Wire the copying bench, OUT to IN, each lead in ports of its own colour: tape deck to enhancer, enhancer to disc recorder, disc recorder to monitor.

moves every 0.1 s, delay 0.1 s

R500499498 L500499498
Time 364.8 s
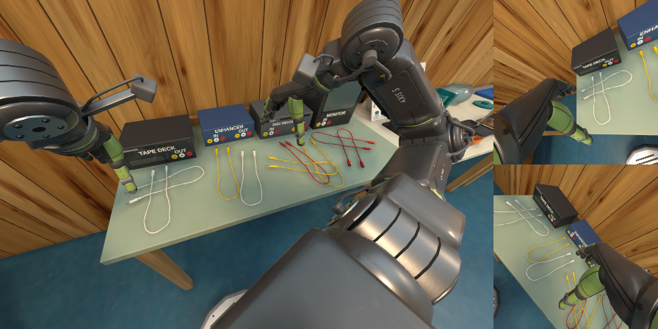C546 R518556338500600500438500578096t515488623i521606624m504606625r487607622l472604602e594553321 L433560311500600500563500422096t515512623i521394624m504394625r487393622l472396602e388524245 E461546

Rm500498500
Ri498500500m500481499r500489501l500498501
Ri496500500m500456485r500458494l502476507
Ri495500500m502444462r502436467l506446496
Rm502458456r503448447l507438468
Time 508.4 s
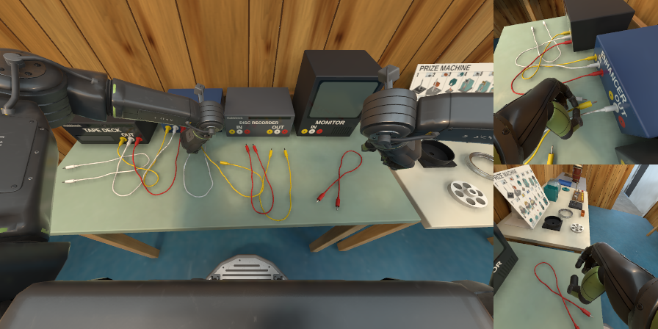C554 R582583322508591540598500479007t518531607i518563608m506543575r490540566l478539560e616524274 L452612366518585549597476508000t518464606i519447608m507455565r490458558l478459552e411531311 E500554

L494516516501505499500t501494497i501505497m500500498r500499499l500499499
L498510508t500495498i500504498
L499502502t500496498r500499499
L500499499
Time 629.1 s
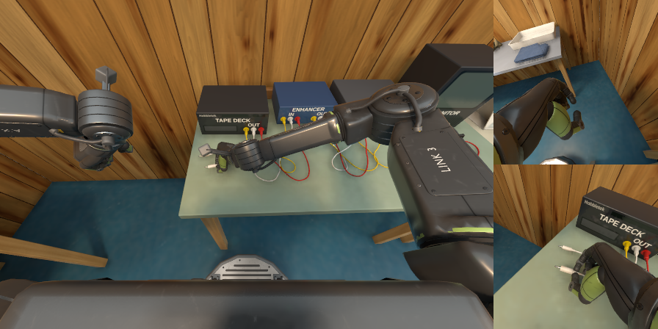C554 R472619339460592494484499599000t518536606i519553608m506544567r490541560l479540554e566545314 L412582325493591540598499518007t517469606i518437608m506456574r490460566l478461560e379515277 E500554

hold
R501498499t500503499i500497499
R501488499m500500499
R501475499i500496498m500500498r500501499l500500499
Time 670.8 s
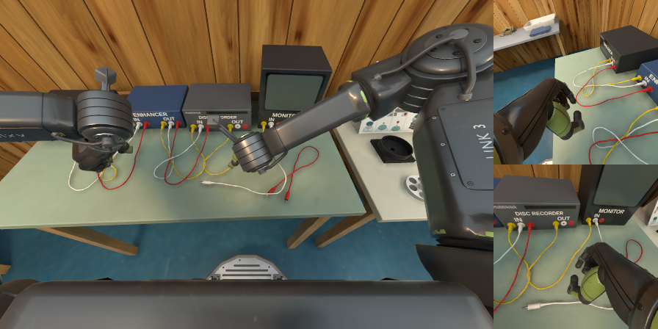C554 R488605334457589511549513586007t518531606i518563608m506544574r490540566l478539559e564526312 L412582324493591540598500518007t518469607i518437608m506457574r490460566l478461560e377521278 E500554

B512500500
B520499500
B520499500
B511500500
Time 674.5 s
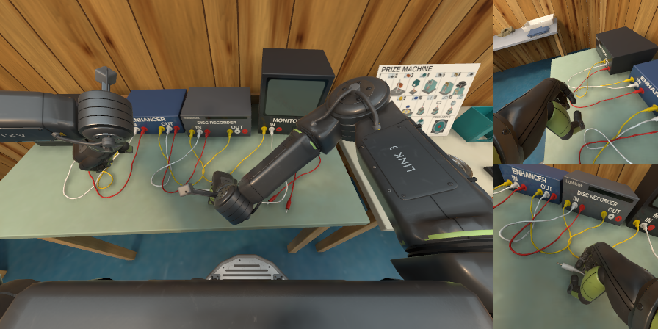C554 R468624315459591503507500600007t518532606i518563608m506544574r490540566l478539559e547544316 L412582324493591540598500518007t518469607i518437608m506457574r490460566l478461560e377521278 E500554

hold
hold
Rt500504500i501495500
hold
hold
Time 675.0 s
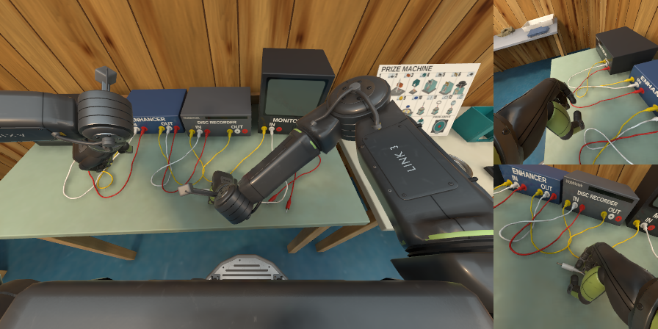C554 R468623315459591503507500600005t518533606i518561608m506544574r490540566l478539559e547544316 L412582324493591540598500518007t518469607i518437608m506457574r490460566l478461560e377521278 E500554

Rt499502500i500495500
Ri500495500
Rt499497500
Ri501495500
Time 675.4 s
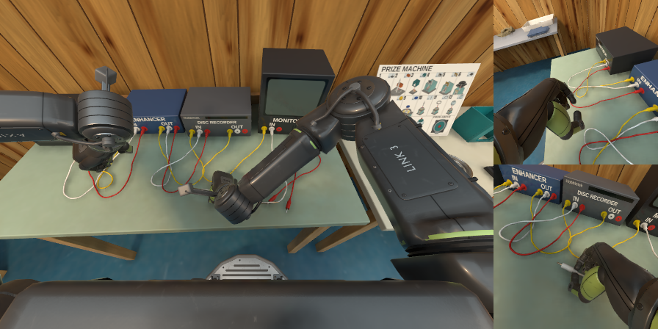C554 R468624315459591503507500600000t518536606i519556608m506544574r490540566l478539559e547544316 L412582324493591540598500518007t518469607i518437608m506457574r490460566l478461560e377521278 E500554

Rt500499500i500499500
Rt500503500i500498499m500500499r500500499l501500499
Rt500505499i500498498m500500497r500500497l501500497
R501498498
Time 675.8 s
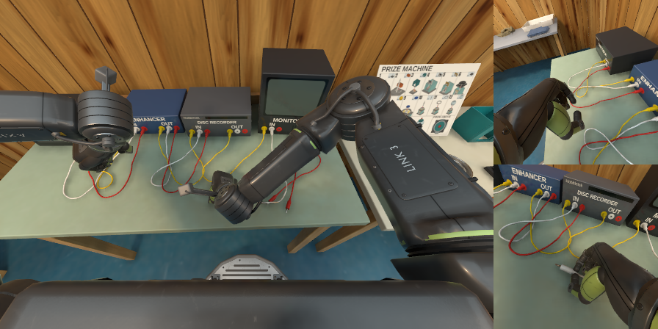C554 R468624315459591503507500600000t518535605i519553607m506544573r490540565l479539559e547544316 L412582324493591540598500518007t518469607i518437608m506457574r490460566l478461560e377521278 E500554

R501494499t500505498i501496498m500500497r500500497
R501489500t500504499i500497499m500500497r500500497l501500498
R501486499t500502500i500498500m500500497l500500498
R501487499m500500497r500501497l500500498
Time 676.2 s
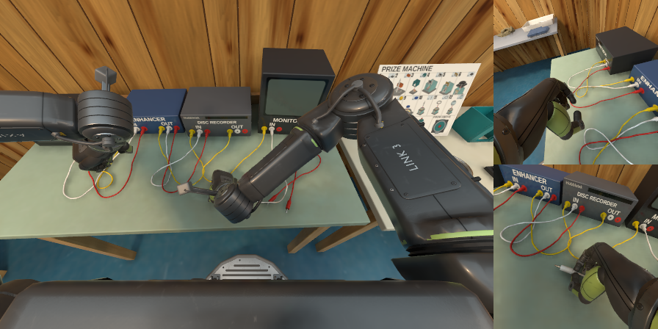C554 R469621315459591503507500600000t518536606i519553607m506544569r490540562l479540556e547541316 L412582324493591540598500518007t518469607i518437608m506457574r490460566l478461560e377521278 E500554

R500493499l500501499
hold
Rr500501500
R501499499
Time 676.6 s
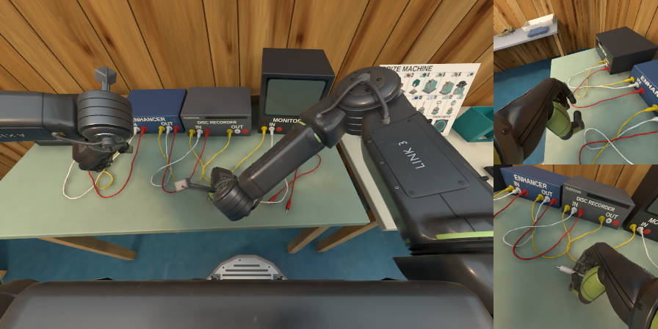C554 R468619315459591503507500600000t517536606i519553608m506544567r490541559l479540554e548540316 L412582324493591540598500518007t518469607i518437608m506457574r490460566l478461560e377521278 E500554

R501492499t501504498i501496498 L500499500
R501481499500501500500r500501499l500500499 L499499501
R501469501500504500500m500500499 L499499501
R501459503500509500500m500500498r500501498
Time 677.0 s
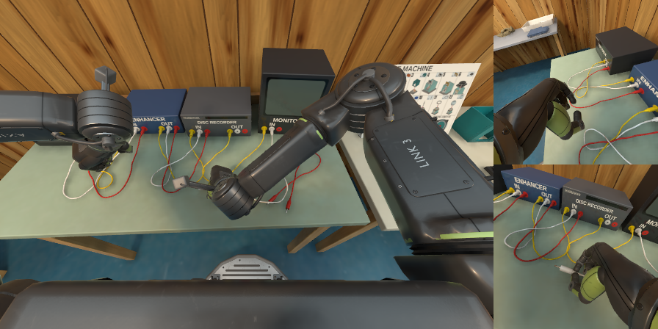C554 R468613315459591503508500600000t518536606i519553608m506544567r490542559l478541554e548535315 L412582325493591540598500518007t518469607i518437608m506457574r490460566l478461560e377521278 E500554

R501452505500514500500l500501499
R501450505500516500500
R501449506500517500500t500505498i500495498m500501499r500500499l500501499
R501449506500518500500t501506497i501495497m500501498r500500499l500500499
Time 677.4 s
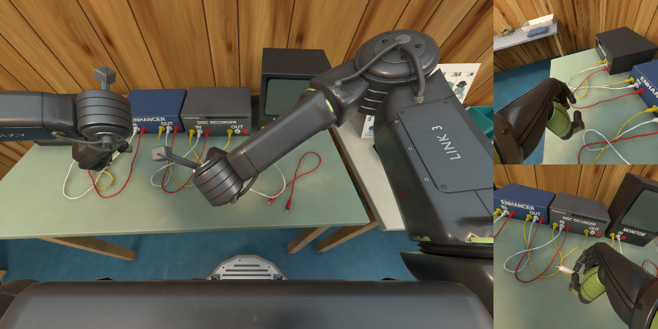C554 R469592318461591512529500596000t518536606i519553608m506544565r490542558l478541553e547523313 L411582325493591540598500518007t518469607i518437608m506457574r490460566l478461560e377521278 E500554

R501452507500519500500t500507497i501494496r499501498e489480492
R503458509500518500500t501508496i502493495l500500499e490485493
R505468511500518500500t501509496i502492496e491489495
R506477513500518500500t501508496i501493496
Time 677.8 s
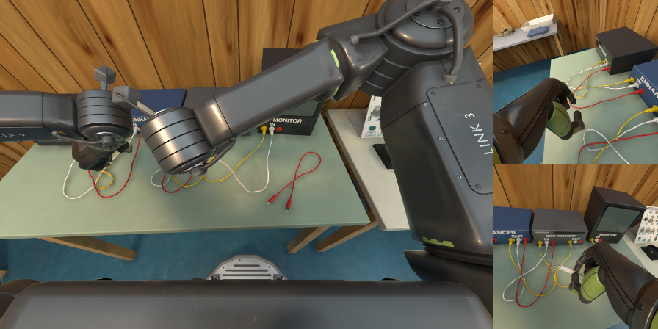C554 R470573323466591522555500584000t517537606i521552608m506545563r489543556l478542551e543515310 L412582325493591540598500518007t518469607i518437608m506457574r490460566l478461560e377521278 E500554

R508487515500518500500t501505498i498496498
R510498517500518500500l501500500
R512508519500518500500m500500501r500500501 L501499499
R514517521500518500500
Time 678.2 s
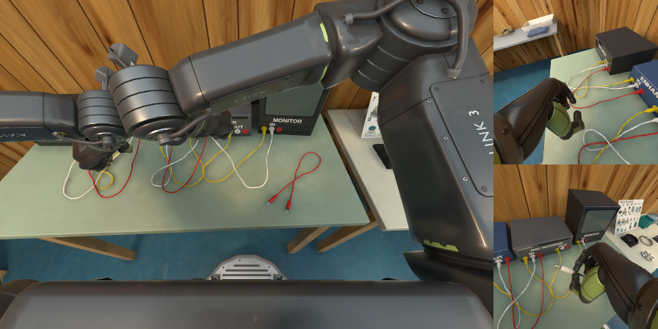C554 R473569330474592530576500565000t517537606i519552608m506545563r489543556l478542551e540516309 L412582325493591540598500518007t518469607i518437608m506457574r490460566l478461560e377521278 E500554

R515523523501518500500l501500501e495521507
R515528524501518500500e495526508
R515531524500518501500
R515532524500518502500
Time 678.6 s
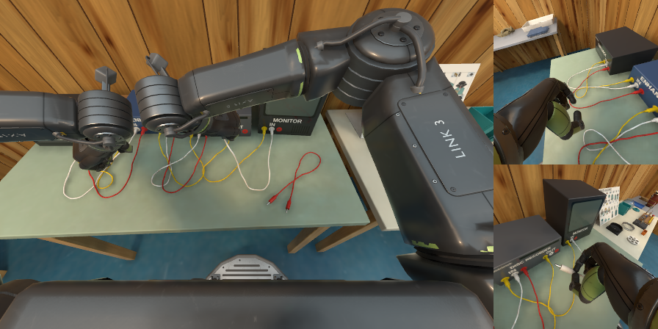C554 R480581341483591537591500542000t517537607i519552608m506545564r490543557l479542552e538526312 L412582325493591540598500518007t518469607i518437608m506457574r490460566l478461560e377521278 E500554

R513533524500517505500e501535507
R511534522501516508500e504538507
R510535521502515510500t501506497e507537505
R508534520502514511500i501494497m500500499r500500499l500500499e507537504
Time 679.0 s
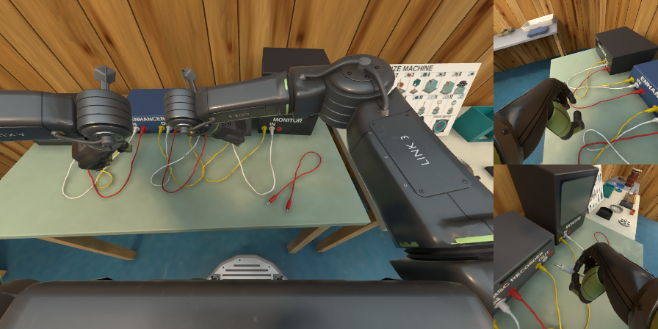C554 R485596352485590541598509517000t517537607i519552608m506545564r490543557l479542552e540541315 L412582325493591540598500518007t518469607i518437608m506457574r490460566l478461560e377521278 E500554

R506535519502512511500t501507496i501494496e507535501
R505535520503510510500t502507497i501494497e504534499
R503533518503507507500t502508496i501494496r500500499e501532497
R502526514502504504500i501493496e496522497
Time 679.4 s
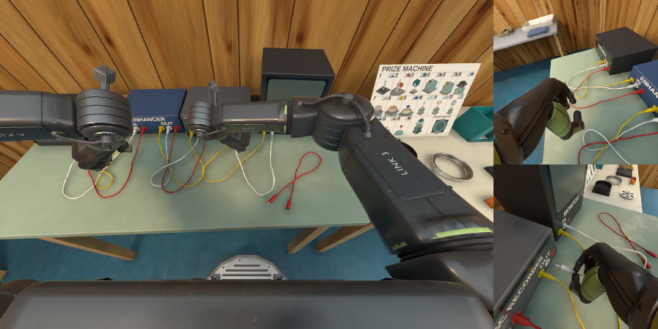C554 R487612361479586547597523500000t517537607i520552608m506545563r490543556l478542551e542556315 L412582325493591540598500518007t518469607i518437608m506457574r490460566l478461560e377521278 E500554

R501516509t502509495i501492495e495510498
Ri501493496e498504499
Rt501506497i501495497
Rt501505498i500496498
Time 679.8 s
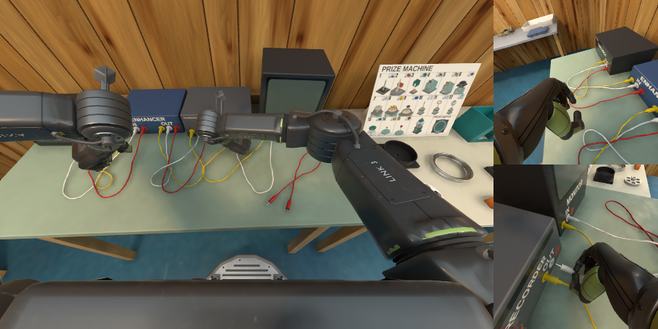C554 R487618365478585549597526499000t517537607i520552608m506545563r490543556l478542551e541559314 L412582325493591540598500518007t518469607i518437608m506457574r490460566l478461560e377521278 E500554

Rm500500501
Rr500500501l500500501
hold
R501499499
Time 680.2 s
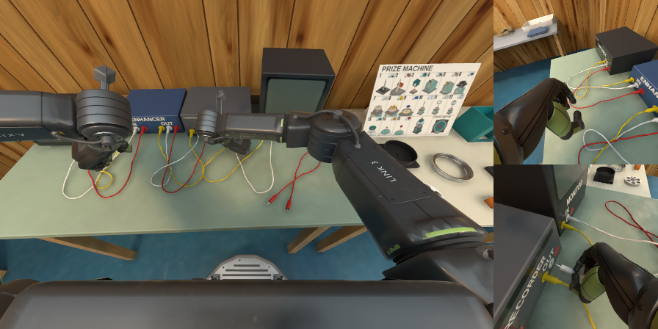C554 R488618365478585549597525499000t517537607i519552608m506545564r490543557l478542552e541559314 L412582325493591540598500518007t518469607i518437608m506457574r490460566l478461560e377521278 E500554

hold
R501499500498500500500
R502499500495499501500
R502499500492498501500
R503499501491498500500
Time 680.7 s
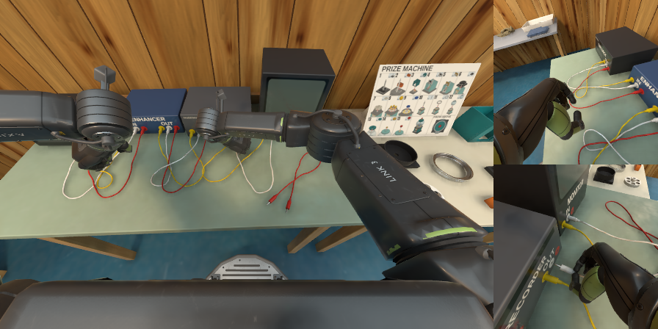C554 R488618365477587544597526498000t517537607i519552608m506545564r490543557l478542552e541558314 L412582325493591540598500518007t518469607i518437608m506457574r490460566l478461560e377521278 E500554

R502499500491498500500
R502499500492498500500
R502499501494499500500
R502499503
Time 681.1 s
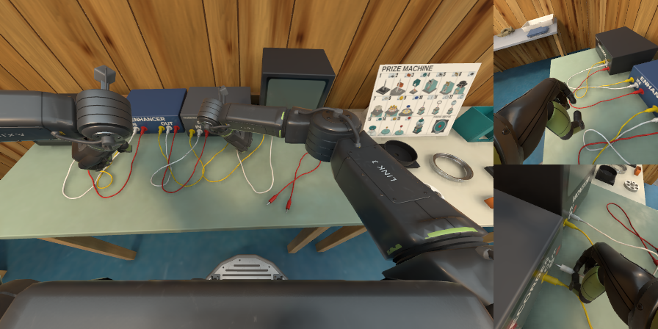C554 R488618365476592532597526498000t517537607i519552608m506545564r490543557l478542552e540558314 L412582325493591540598500518007t518469607i518437608m506457574r490460566l478461560e377521278 E500554

R501499504
R501499504
R501498503500500500500
hold
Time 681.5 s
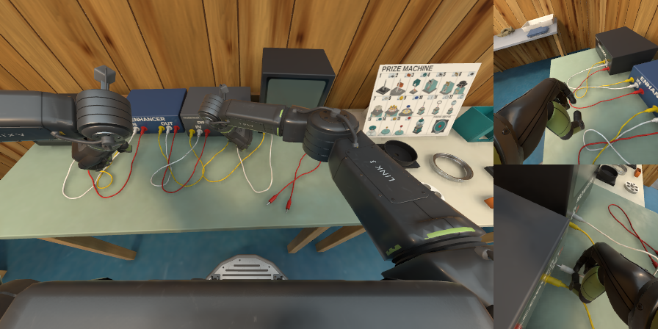C554 R489618367477592531597526497000t517537607i519552608m506545564r490543557l478542552e538558314 L412582325493591540598500518007t518469607i518437608m506457574r490460566l478461560e377521278 E500554

hold
hold
hold
hold
R501498500506501500500
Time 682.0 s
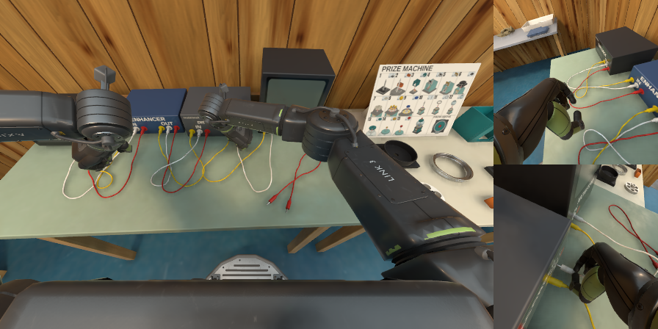C554 R488618367477592530597526497000t517537607i519552608m506545564r490543557l478542552e538558314 L412582325493591540598500518007t518469607i518437608m506457574r490460566l478461560e377521278 E500554

R501497500511502500500
R501496500513503500500
R501495501513503500500t501506497i501495497l501500500
R501496504508502500500t502507496i502493496r500500499
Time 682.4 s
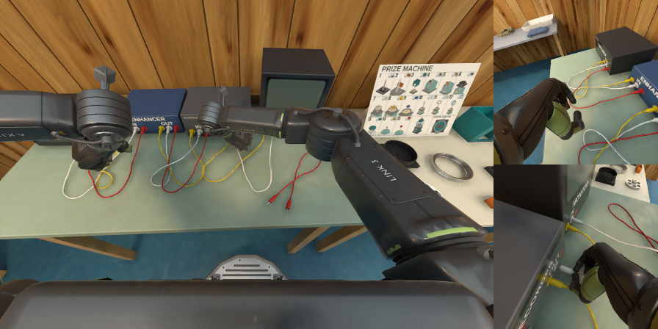C554 R488617368478585547597526498000t516537607i519553609m506545564r490543557l478542552e540558314 L412582325493591540598500518007t518469607i518437608m506457574r490460566l478461560e377521278 E500554

R501498506t502508496m500500499l501500499
R500499507i501491495l500500499
R499498509t501510495i500490494
R499498510
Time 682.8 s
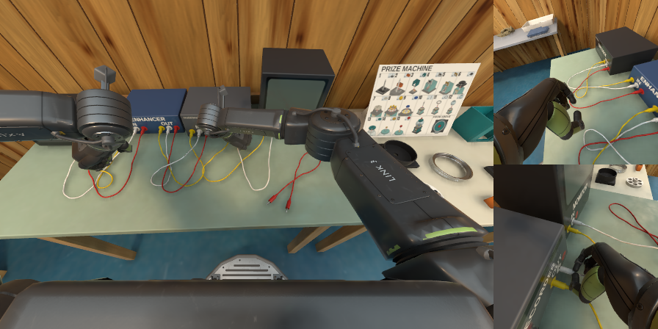C554 R488617371479584549597526498000t516537607i519553609m506545563r490543556l478542551e539558315 L411582325493591540598500518007t518469607i518437608m506457574r490460566l478461560e377521278 E500554

R499499509i502490494
R500499508
hold
hold
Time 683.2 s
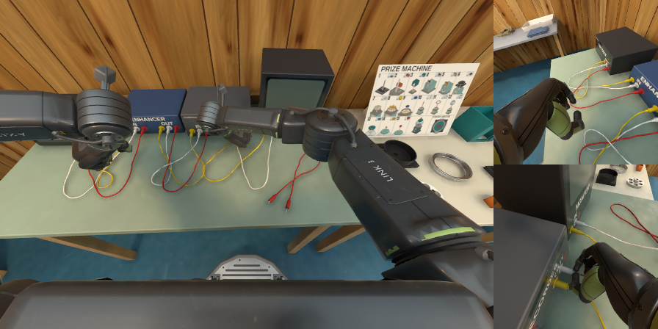C554 R488617373479585549597525498000t517537607i520554609m506545563r490543556l478542551e538558315 L411582325493591540598500518007t518469607i518437608m506457574r490460566l478461560e377521279 E500554

hold
hold
hold
R499499502
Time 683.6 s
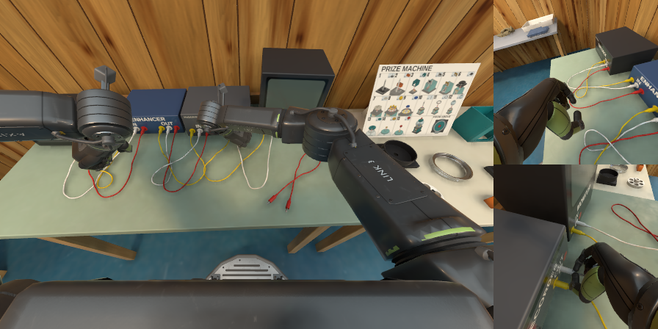C554 R488617373479584549597525498000t517537607i520554609m506545563r490543556l478542551e538557314 L411582325493591540598500518007t518469607i518437608m506457574r490460566l478461560e377521278 E500554

hold
hold
hold
hold
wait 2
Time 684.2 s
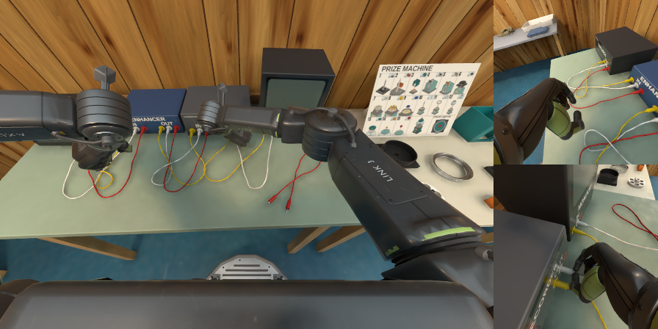C554 R488616373479584549597526498000t517537607i520554609m506545563r490543556l478542551e538557314 L411582325493591540598500518007t518469607i518437608m506457574r490460566l478461560e377521278 E500554

R501499497
R501499495500500500500
R501499494
R501499495t501507496i500492495
Rt501506497i500493496
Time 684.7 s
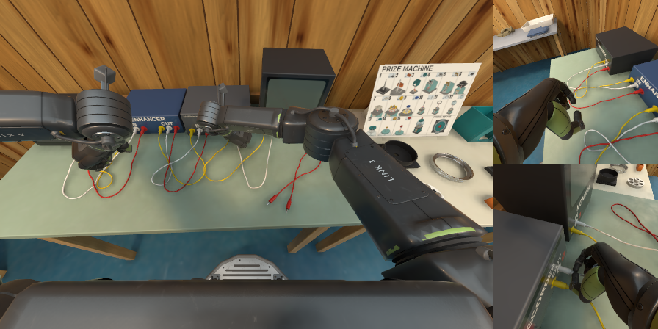C554 R488616372479584549597525498000t517538607i520553609m506545563r490543556l478542551e539557314 L411582325493591540598500518007t518469607i518437608m506457574r490460566l478461560e377521278 E500554

Rt501505498i500495497
Ri501495497m500500501l501500501
hold
Rr500500501
hold
Rm500500501
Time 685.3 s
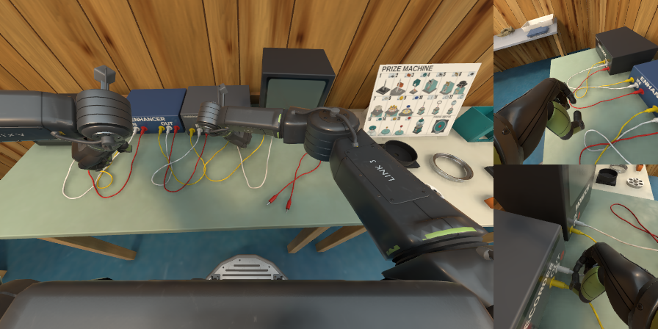C554 R488616371479584549597525498000t517538607i519552609m506545564r490543557l478542552e539557314 L412582325493591540598500518007t518469607i518437608m506457574r490460566l478461560e377521278 E500554

R501499498t501502498i501499498m500500502r500499502l500500501
Rt501497500i500505499m500501504r500498504l501498503
R501496497t500494500i499510499m500499505r500498507l501498506
R501492496t500493500i498510500m500499508r500500504l500499503
R502482496500499500500m500499507r500501503l500500502
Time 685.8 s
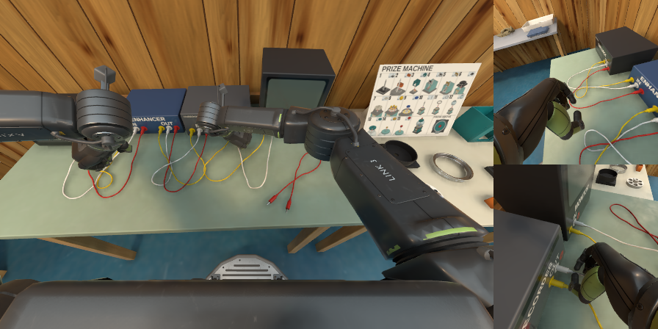C554 R488615370479584549597525498004t518533607i518561608m506544570r490541563l479540557e540557314 L412582325493591540598500518007t518469607i518437608m506457574r490460566l478461560e377521278 E500554

R503476495500496500500t500498500m500500502r500500502l500500502
R507480491500490499500m500500502r500499503l500500502
R511488487499485498500r500499501
R513494485499483498500r500499501l500500501
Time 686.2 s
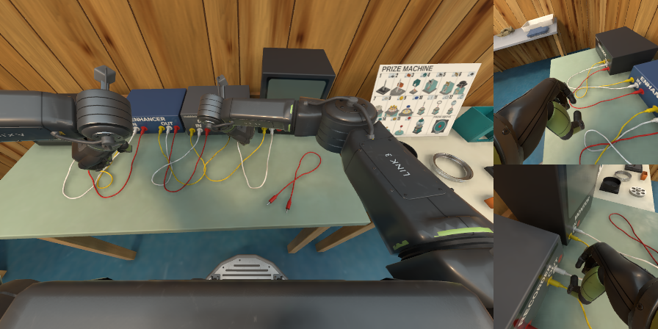C554 R491607367474585545596524511007t517531607i518563608m507544574r490540566l478540558e548551316 L412582325493591540598500518007t518469607i518437608m506457574r490460566l478461560e377521278 E500554

R512497484500482498500
R511499484500481498500
R511499485500481498500
R512499485500482498500
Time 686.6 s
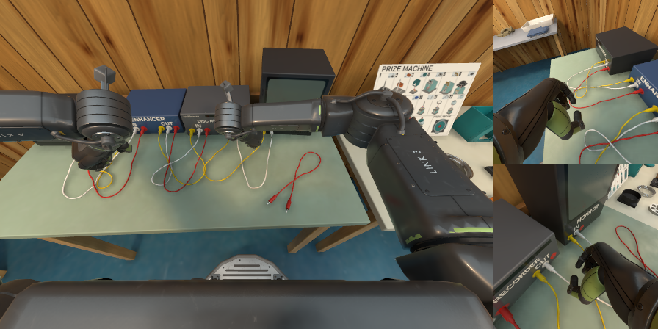C554 R495607360465586536590521538007t517531607i518563608m507544574r490540566l478540559e561549315 L411582325493591540598500518007t518469607i518437608m506457574r490460566l478461560e377521278 E500554

R512499485501482498500
R512499484501482498500
R512498484501481498500
R512499485501481498500
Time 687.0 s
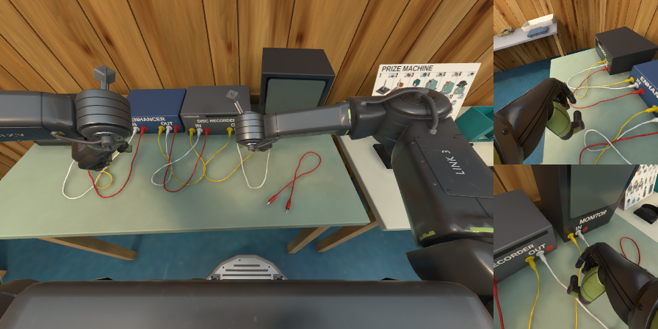C554 R500607352459587526576517562007t517531607i518563608m507544574r490540566l478540559e573546312 L411582325493591540598500518007t518469607i518437608m506457574r490460566l478461560e376521278 E500554

R512499485500482498500
R511499485501482498500
R511499485501482498500
R512499485501482499500
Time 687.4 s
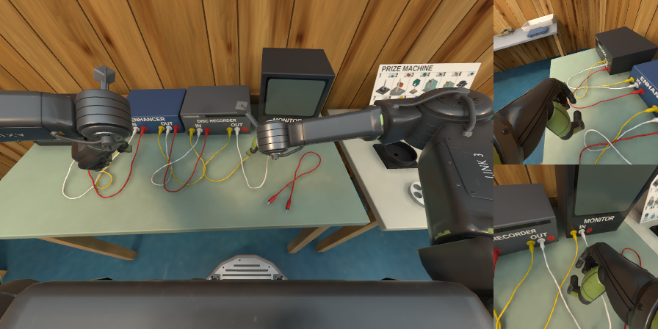C554 R504607345456588515556514581007t517531607i518563608m507544574r490540566l478540559e585545308 L411582325493591540598500518007t518469607i518437608m506457574r490460566l478461560e376521278 E500554

R512499484501481499500
R512499484502481499500
R512499485502482499500
R512499485502482499500
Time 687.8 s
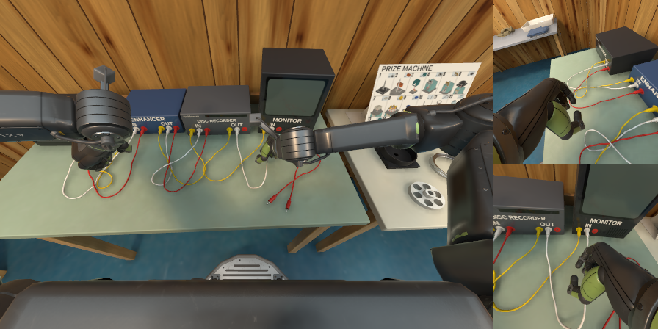C554 R509607338454589504531512594007t517531607i518563608m507544574r490540566l478540559e596543301 L411582325493591540598500518007t518469607i518437608m506457574r490460566l478461560e376521278 E500554

R511499485502482499500
R511499485502481499500
R511499485502481499500
R511499484502482499500
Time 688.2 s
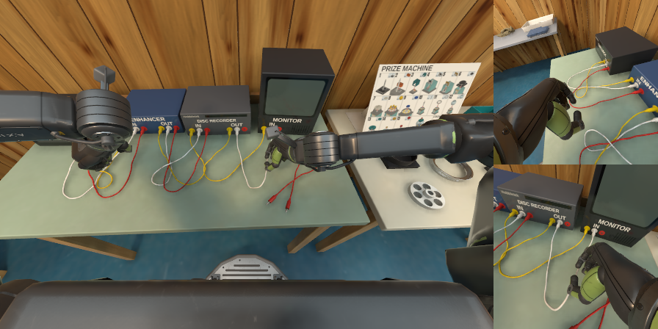C554 R513607331456590494503508600007t517531607i518563608m507544574r490540566l478540559e606542293 L411582325493591540598500518007t518469607i518437608m506457574r490460566l478461560e376521278 E500554

R511499484502482499500
R511499485502481500500
R511499485502481500500
R511499485502482500500e510487485
